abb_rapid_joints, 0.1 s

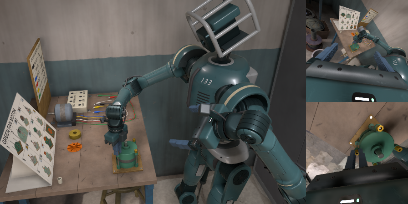R joints 60 24 -69 94 -117 98 112, 456 -78 109, 0 0 -100, -75 -66 -1, 11. L joints 14 74 37 107 -47 90 -2, 346 343 505, 39 -81 -43, -72 -56 40, 110. Torso joints 497. Base. Camera 653 940 973, -29 -81 -51, -94 34 0
T_ROB_R: MoveAbsJ [59.5,23.8,-69.0,94.3,-117.5,98.3,111.7], vmax, fine, tool0;
T_ROB_R: g_MoveTo 11.2;
T_ROB_L: MoveAbsJ [13.6,74.4,37.3,107.1,-47.4,90.3,-2.0], vmax, fine, tool0;
T_ROB_L: g_MoveTo 110.0;
Set_torso [496.8];
Set_base [0.0,0.0,0.0];

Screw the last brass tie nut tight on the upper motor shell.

T_ROB_R: MoveAbsJ [59.4,24.0,-68.9,94.3,-117.5,98.3,112.1], vmax, fine, tool0;
T_ROB_R: g_MoveTo 21.2;
T_ROB_L: MoveAbsJ [13.6,74.4,37.2,107.1,-47.4,90.3,-2.0], vmax, fine, tool0;
